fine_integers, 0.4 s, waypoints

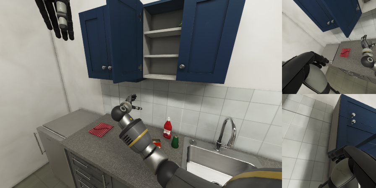R 662 -312 1276, 18 -93 -32, 92 5 39, 79, tips 12 -6 104, 18 85 106, 3 85 105, -11 85 103, -23 83 88. L 431 -23 1601, 0 0 -100, -100 0 0, 81, tips 13 10 103, 18 -89 104, 3 -89 105, -11 -90 102, -24 -88 86. Camera 121 -45 1538, 83 -46 -31, -48 -88 0
66189,-31184,127595,15295,12166,-6439,7895,1232,-647,10429,1813,8512,10560,338,8504,10532,-1051,8500,10260,-2324,8280,8849,43115,-2339,160134,22223,-22204,21,8060,1260,1028,10332,1775,-8898,10427,334,-8947,10526,-1056,-9014,10208,-2359,-8787,8575

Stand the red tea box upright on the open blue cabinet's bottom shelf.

65835,-34537,117392,18134,11776,-10396,7854,1239,-638,10433,1806,8510,10574,343,8523,10531,-1044,8476,10249,-2306,8528,8711,43114,-2337,160126,22222,-22201,19,8060,1260,1029,10332,1775,-8898,10427,334,-8947,10526,-1056,-9014,10208,-2359,-8787,8575
